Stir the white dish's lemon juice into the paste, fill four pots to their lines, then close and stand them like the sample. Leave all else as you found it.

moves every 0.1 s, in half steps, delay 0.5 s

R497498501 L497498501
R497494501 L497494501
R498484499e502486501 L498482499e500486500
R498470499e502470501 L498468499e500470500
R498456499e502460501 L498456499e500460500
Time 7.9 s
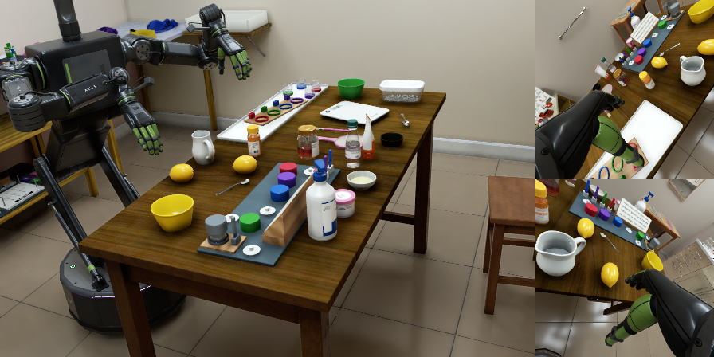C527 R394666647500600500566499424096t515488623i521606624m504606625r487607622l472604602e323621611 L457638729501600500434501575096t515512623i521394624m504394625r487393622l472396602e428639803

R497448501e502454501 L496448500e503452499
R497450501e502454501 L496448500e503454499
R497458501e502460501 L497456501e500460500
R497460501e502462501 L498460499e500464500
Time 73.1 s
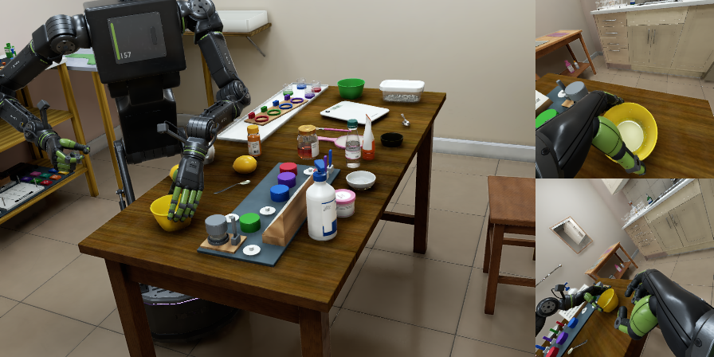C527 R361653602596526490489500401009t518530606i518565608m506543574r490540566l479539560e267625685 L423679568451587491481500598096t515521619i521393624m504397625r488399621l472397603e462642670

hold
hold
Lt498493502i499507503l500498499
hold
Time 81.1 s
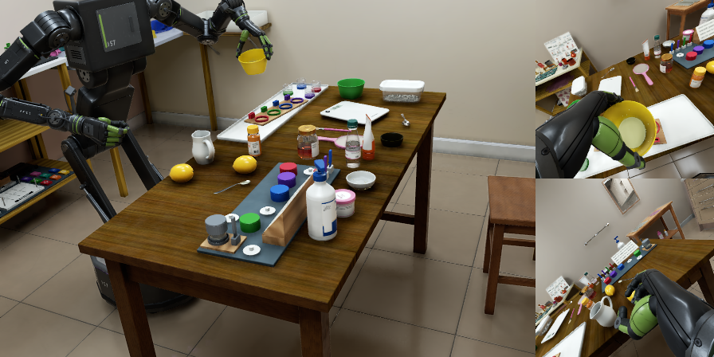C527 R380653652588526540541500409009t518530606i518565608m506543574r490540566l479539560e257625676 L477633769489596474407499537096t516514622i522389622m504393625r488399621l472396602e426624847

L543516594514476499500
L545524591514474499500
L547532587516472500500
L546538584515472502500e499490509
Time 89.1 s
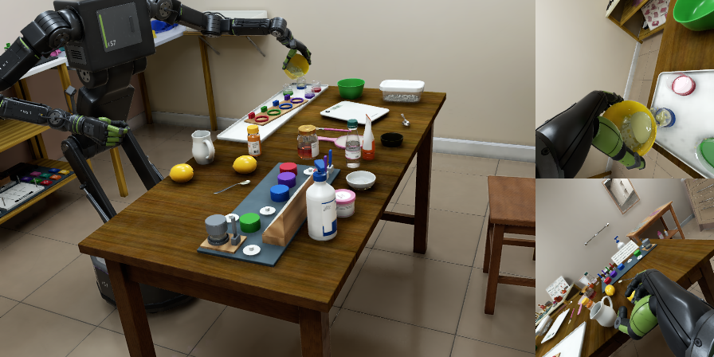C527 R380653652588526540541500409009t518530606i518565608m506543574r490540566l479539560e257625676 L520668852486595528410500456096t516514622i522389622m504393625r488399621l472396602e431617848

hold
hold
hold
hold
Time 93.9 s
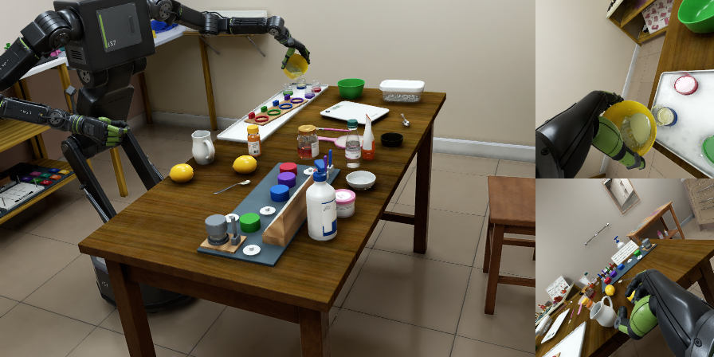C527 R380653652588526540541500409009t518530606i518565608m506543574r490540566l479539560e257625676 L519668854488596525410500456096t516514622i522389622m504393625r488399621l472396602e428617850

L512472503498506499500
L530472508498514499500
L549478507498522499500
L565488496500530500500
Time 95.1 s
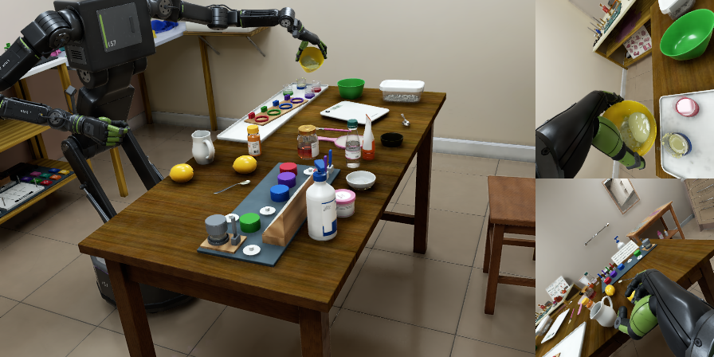C527 R380653652588527540541500409009t518530606i518565608m506543574r490540566l479539560e257625676 L537661849497596528401500489096t516514622i522389622m504393625r488399621l472396602e439610846

hold
L498498499
L498498499
hold
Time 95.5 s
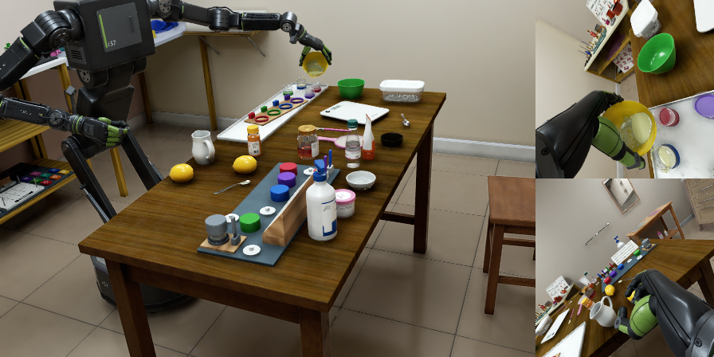C527 R380653652588526540541500409009t518530606i518565608m506543574r490540566l479539560e257625676 L540665839501595530400500506096t516514622i522389622m504393625r488399621l472396602e441612843

hold
hold
hold
hold
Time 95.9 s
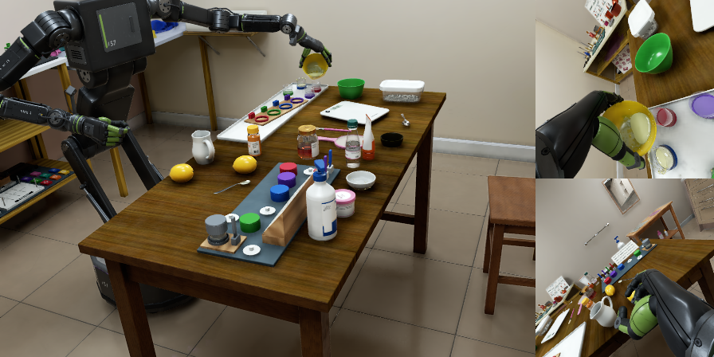C527 R380653652588526540541500409009t518530606i518565608m506543574r490540566l479539560e257625676 L540666839502595530400500506096t516514622i522389622m504393625r488399621l472396602e441613842

hold
Le497514494
L499496497e496534484
Le493544475
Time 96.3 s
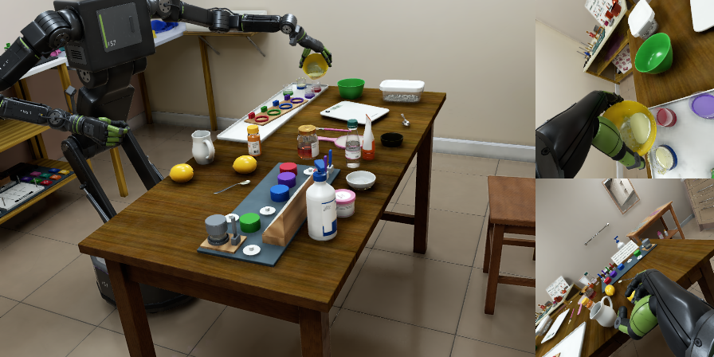C527 R380653652588526540541500409009t518530606i518565608m506543574r490540566l479539560e257625676 L540666839502595530400500506096t516514622i522389622m504393625r488399621l472396602e441613842

Le496546470
Le497544466
Le499534469
hold
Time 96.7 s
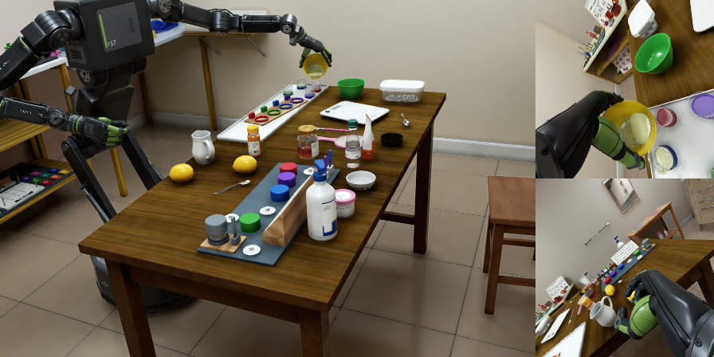C527 R380653652588526540541500409009t518530606i518565608m506543574r490540566l479539560e257625676 L540666839502595530400500506096t516514622i522389622m504393625r488399621l472396602e441614842

hold
hold
hold
hold
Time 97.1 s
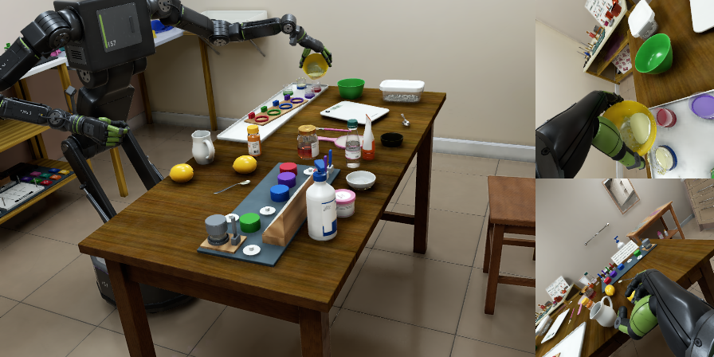C527 R380653652588526540541500409009t518530606i518565608m506543574r490540566l479539560e257625676 L540666839502595530400500506096t516514622i522389622m504393625r488399621l472396602e440623835

hold
hold
hold
hold
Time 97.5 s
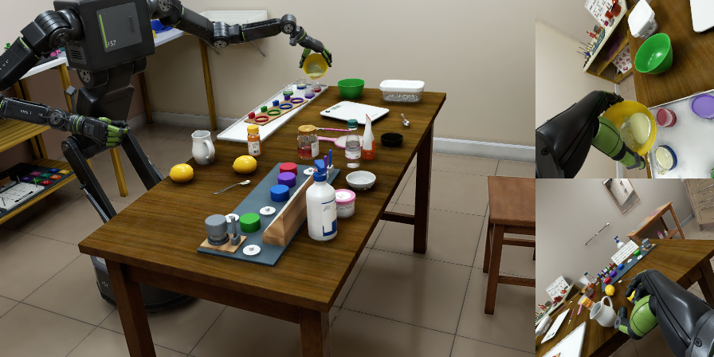C527 R380653652588527540541500409009t518530606i518565608m506543574r490540566l479539560e257625676 L540666839502595530400500506096t516514622i522389622m504393625r488399621l472396602e440625833

hold
L499498495505500499500
L500500493513500498500
L499502490514502499500
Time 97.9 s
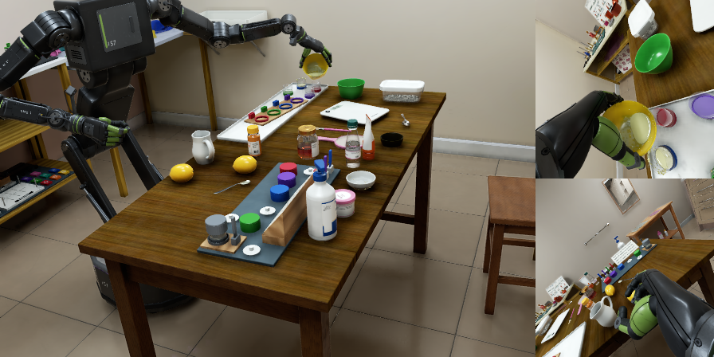C527 R380653652588526540541500409009t518530606i518565608m506543574r490540566l479539560e257625676 L540666839502595530400500506096t516514622i522389622m504393625r488399621l472396602e440625834

L498500487514502499500
L498500487514500499500
L499500490514500499500
L499498490514500499500
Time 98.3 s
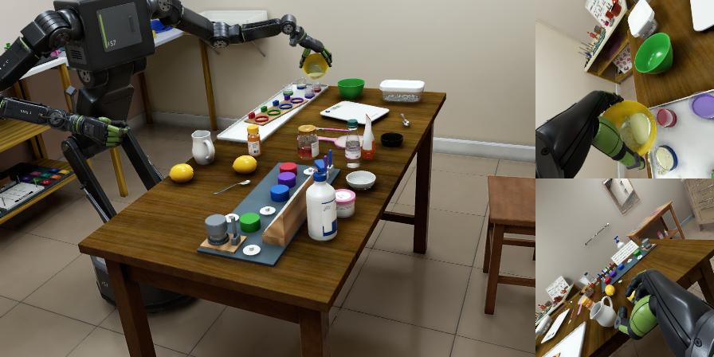C527 R380653652588526540541500409009t518530606i518565608m506543574r490540566l479539560e257625676 L540666839502595531400500506096t516514622i522389622m504393625r488399621l472396602e440625833

L497498489517500498500
L496498491513500498500
L499498495507500500500
L498496499
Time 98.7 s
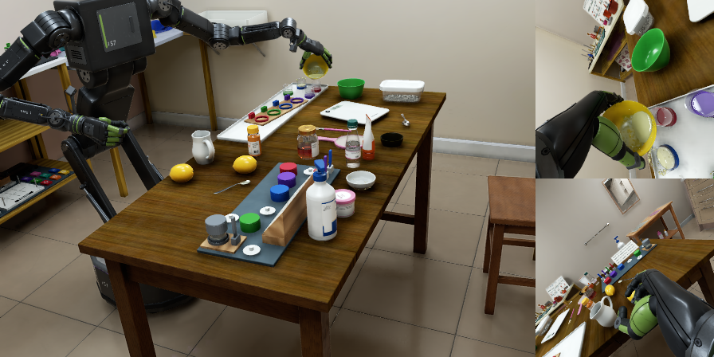C527 R380653652588526540541500409009t518530606i518565608m506543574r490540566l479539560e257625676 L540667837503590543400500507096t516514622i522389622m504393625r488399621l472396602e440626832

hold
hold
hold
hold
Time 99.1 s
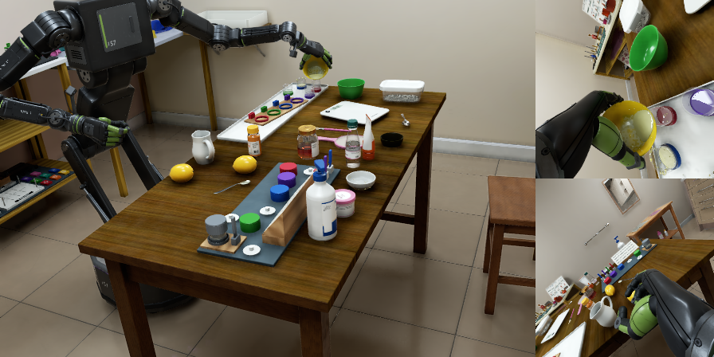C527 R380653652588526540541500409009t518530606i518565608m506543574r490540566l479539560e257625676 L540667835504586551400500507096t516514622i522389622m504393625r488399621l472396602e440627831

hold
L499496502493500500500
L499496506486500501500
L500496512478500501500
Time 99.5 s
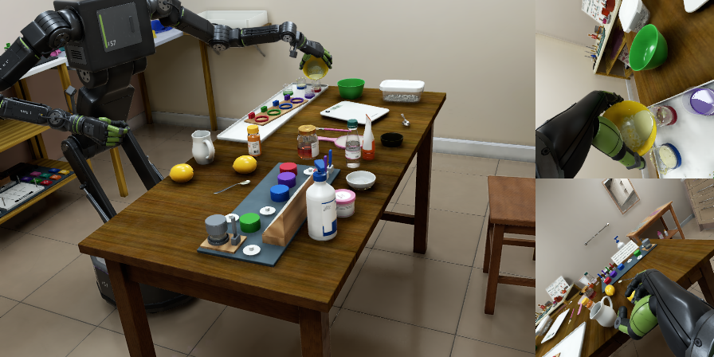C527 R380653652588526540541500409009t518530606i518565608m506543574r490540566l479539560e257625676 L540667836503585552400500507096t516514622i522389622m504393625r488399621l472396602e440627831

L499498513474500501500
L500496516478500501500
L500496521486500501500
L501496514491500499500
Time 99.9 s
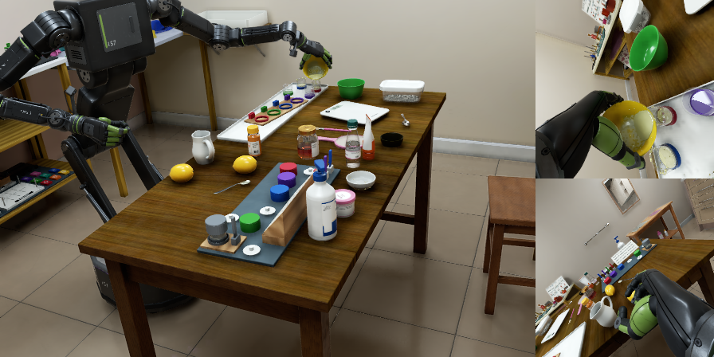C527 R380653652588526540541500409009t518530606i518565608m506543574r490540566l479539560e257625676 L540667836503587549400500507096t516514622i522389622m504393625r488399621l472396602e440627831

L499496506
hold
L498496499
hold
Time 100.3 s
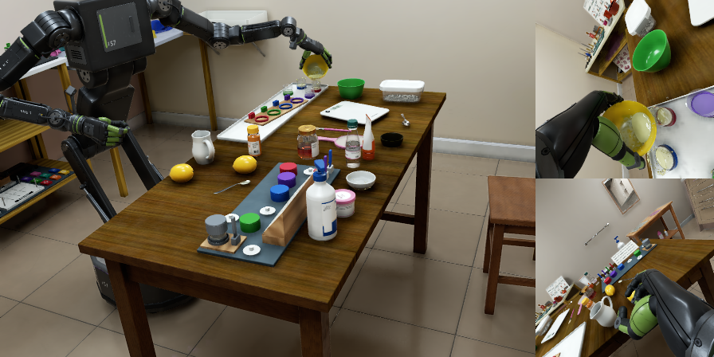C527 R380653652588526540541500409009t518530606i518565608m506543574r490540566l479539560e257625676 L540667839502594534400500507096t516514622i522389622m504393625r488399621l472396602e440626833

hold
hold
hold
hold
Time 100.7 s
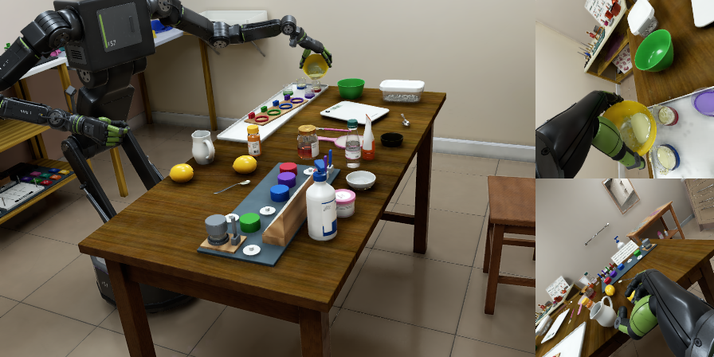C527 R380653652588526540541500409009t518530606i518565608m506543574r490540566l479539560e257625676 L540667840502595532400500507096t516514622i522389622m504393625r488399621l472396602e440625834

hold
hold
hold
hold
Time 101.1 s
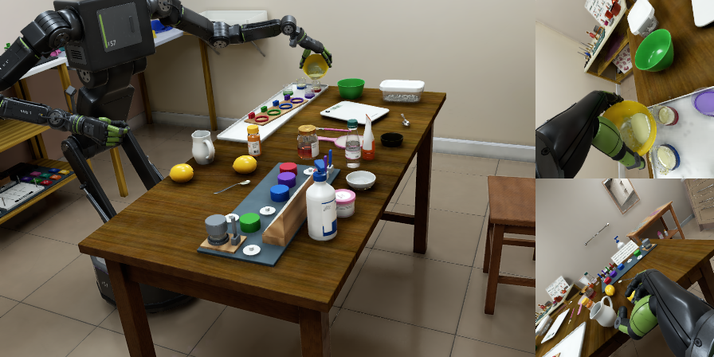C527 R380653652588526540541500409009t518530606i518565608m506543574r490540566l479539560e257625676 L540667840502595532400500507096t516514622i522389622m504393625r488399621l472396602e440625834

hold
hold
hold
hold
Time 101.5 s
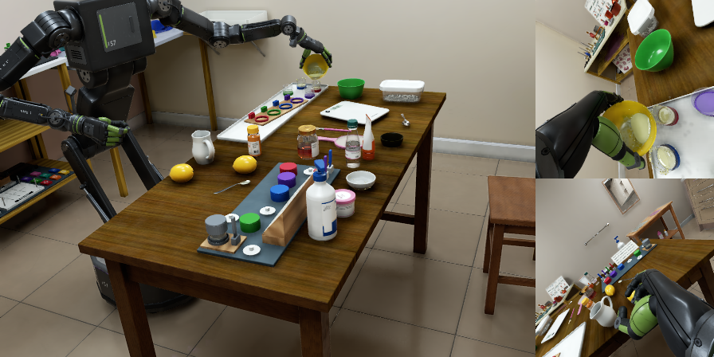C527 R380653652588526540541500409009t518530606i518565608m506543574r490540566l479539560e257625676 L540667840502595532400500507096t516514622i522389622m504393625r488399621l472396602e440625834

hold
hold
hold
hold
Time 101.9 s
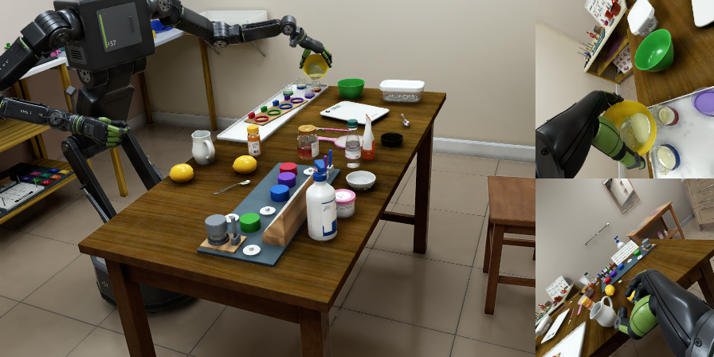C527 R380653652588526540541500409009t518530606i518565608m506543574r490540566l479539560e257625676 L540667840502595532400500507096t516514622i522389622m504393625r488399621l472396602e440625834

hold
hold
hold
hold
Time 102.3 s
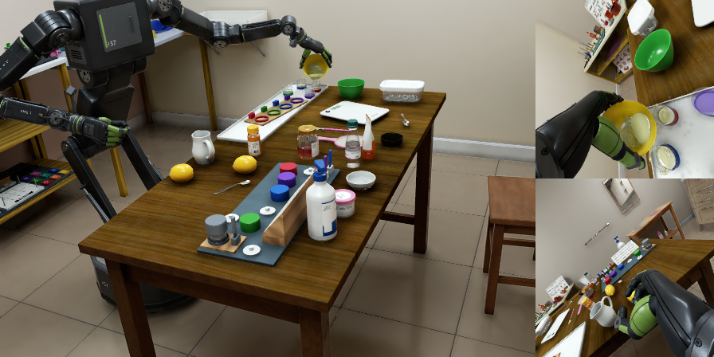C527 R380653652588526540541500409009t518530606i518565608m506543574r490540566l479539560e257625676 L540667840502595532400500507096t516514622i522389622m504393625r488399621l472396602e440625834

hold
hold
L498496492507500500500
L499498486517500498500
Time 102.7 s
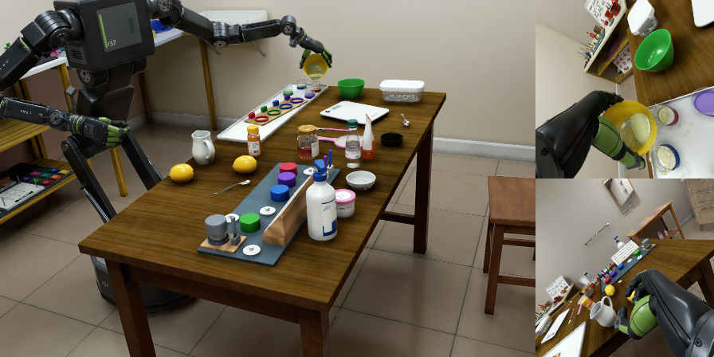C527 R380653652588526540541500409009t518530606i518565608m506543574r490540566l479539560e257625676 L540667840502595532400500507096t516514622i522389622m504393625r488399621l472396602e440625834

L498498480520500498500
L498496480519500499500
L497496482519500499500
L497496485519500499500
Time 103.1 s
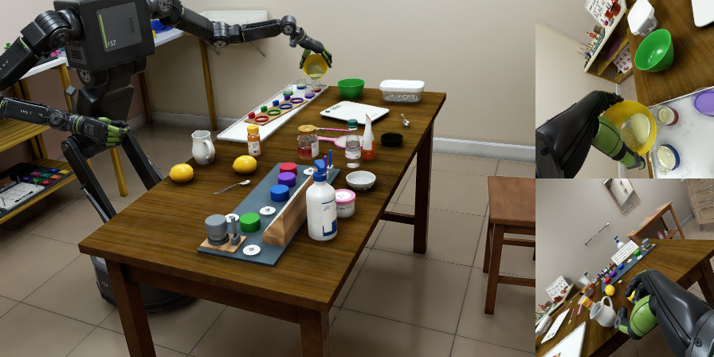C527 R380653652588526540541500409009t518530606i518565608m506543574r490540566l479539560e257625676 L540667840502595532400500507096t516514622i522389622m504393625r488399621l472396602e440625834

L498498487513500498500
L498498492507500500500
hold
hold
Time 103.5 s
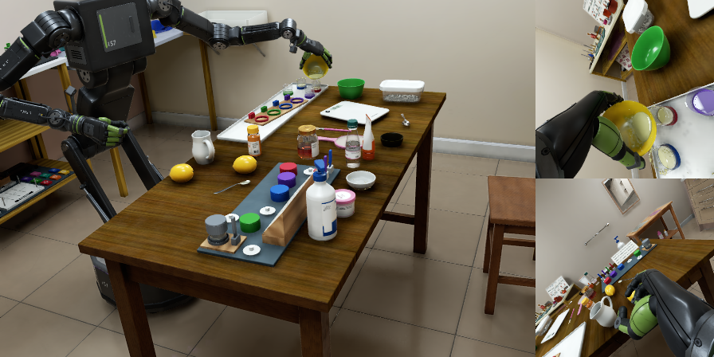C527 R380653652588526540541500409009t518530606i518565608m506543574r490540566l479539560e257625676 L540667837503589545400500507096t516514622i522389622m504393625r488399621l472396602e440626832

hold
hold
hold
L500496500
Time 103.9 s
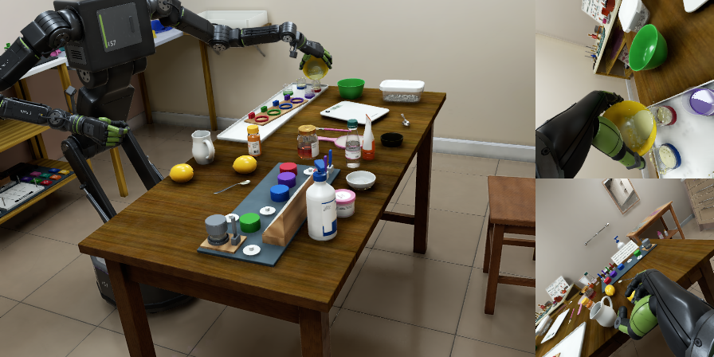C527 R380653652588526540541500409009t518530606i518565608m506543574r490540566l479539560e257625676 L540667835503585552400500506096t516514622i522389622m504393625r488399621l472396602e440627831

L500496504493500500500
L499496506484500500500
L498496511477500500500
L499496513476500502500
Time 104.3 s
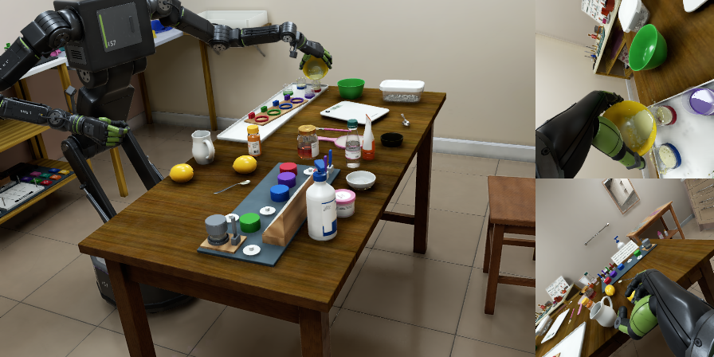C527 R380653652588526540541500409009t518530606i518565608m506543574r490540566l479539560e257625676 L540667835503585552400500506096t516514622i522389622m504393625r488399621l472396602e440627831

L501496519480500502500
L500496521486500501500
L499496513
L499496506497500498500
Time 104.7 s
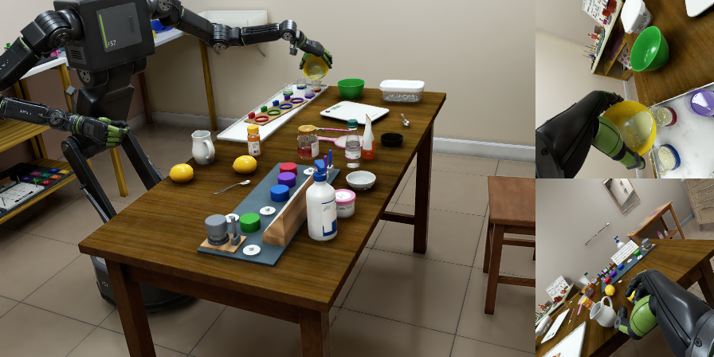C527 R380653652588526540541500409009t518530606i518565608m506543574r490540566l479539560e257625676 L540667836503588547400500507096t516514622i522389622m504393625r488399621l472396602e440627831

hold
hold
hold
hold
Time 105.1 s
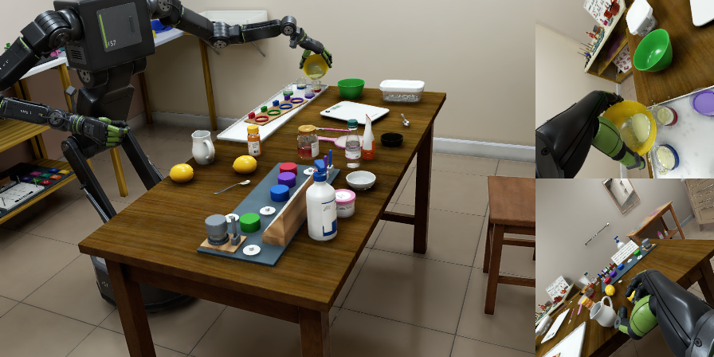C527 R380653652588526540541500409009t518530606i518565608m506543574r490540566l479539560e257625676 L540667840502594533400500507096t516514622i522389622m504393625r488399621l472396602e440625833

hold
hold
hold
hold
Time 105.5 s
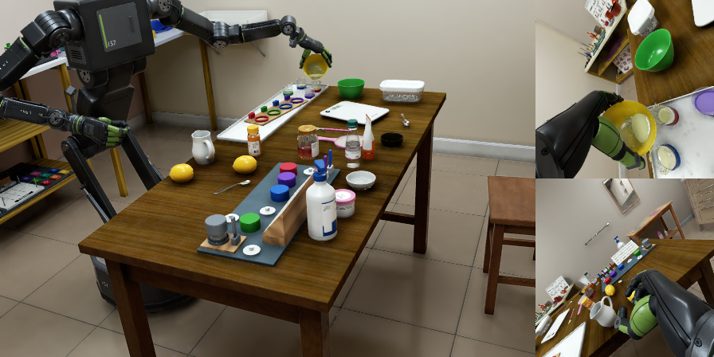C527 R380653652588526540541500409009t518530606i518565608m506543574r490540566l479539560e257625676 L540667840503595532400500507096t516514622i522389622m504393625r488399621l472396602e439625834

hold
hold
hold
hold
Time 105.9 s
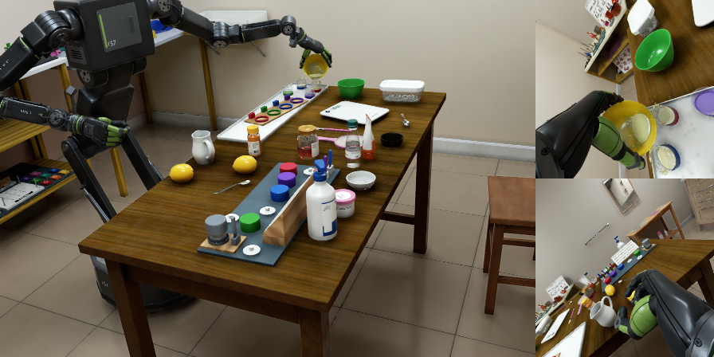C527 R380653652588526540541500409009t518530606i518565608m506543574r490540566l479539560e257625676 L540667840503595532400500507096t516514622i522389622m504393625r488399621l472396602e439625834

hold
hold
hold
L498490499499500502500
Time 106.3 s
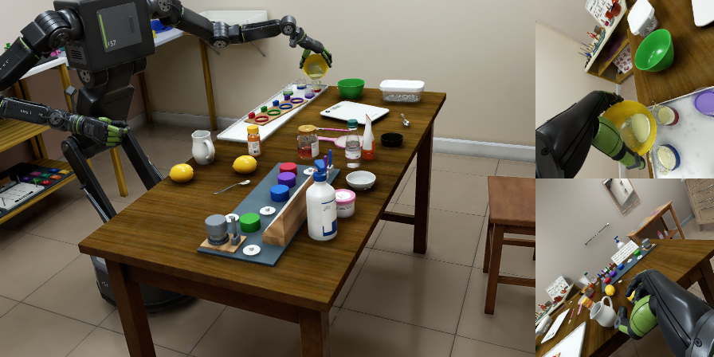C527 R380653652588526540541500409009t518530606i518565608m506543574r490540566l479539560e257625676 L540667840503595532400500507096t516514622i522389622m504393625r488399621l472396602e439625834

L498482499
L496472500497500501500
L488464497
L471458495498500499500
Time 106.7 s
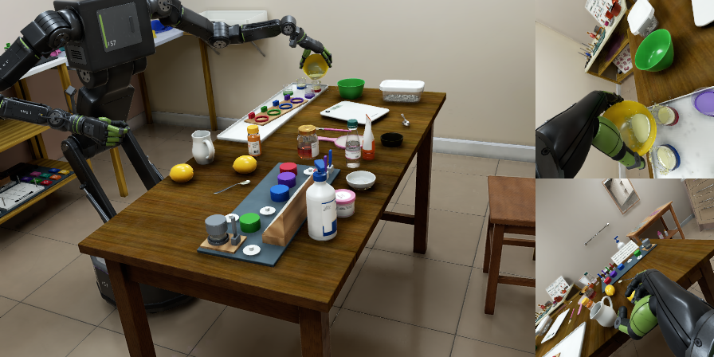C527 R380653652588526540541500409009t518530606i518565608m506543574r490540566l479539560e257625676 L540667840503595532400500507096t516514622i522389622m504393625r488399621l472396602e439625834

L452456491
L432466486502500501500
L416478481504498500500
L410498480504498500500
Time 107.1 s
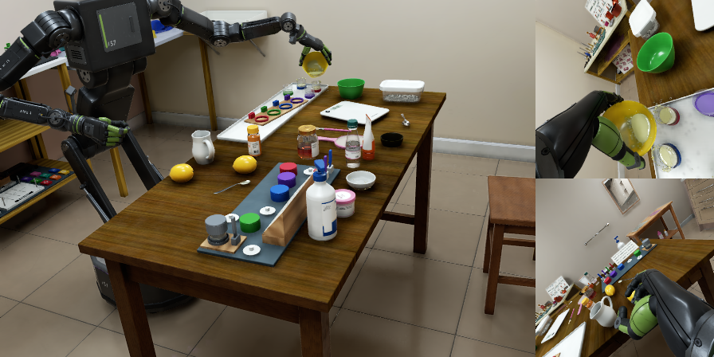C527 R380653652588526540541500409009t518530606i518565608m506543574r490540566l479539560e257625676 L540665840502595531400500507096t516514622i522389622m504393625r488399621l472396602e440624835

L413518482504500500500
L430534485503500502500
L449542489503500502500
L472536493
